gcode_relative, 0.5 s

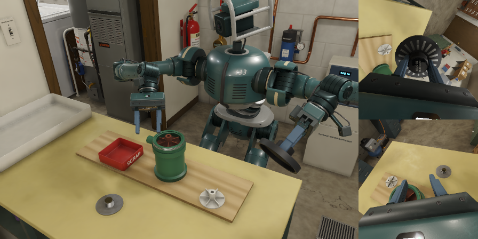R 571 -64 215, 64 42 -65, 54 -84 -1, 56. L 528 349 265, 73 -34 -60, 66 12 74, 46. Base. Camera 1172 463 730, -71 -48 -52, -54 84 -4

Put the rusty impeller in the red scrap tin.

T1 G91 G1 X-53.6 Y28.7 Z1.4 A-0.4 B0.4 C0.5 S56.2
T2 G91 G1 X0.0 Y0.0 Z0.0 A0.0 B0.0 C0.0 S36.6
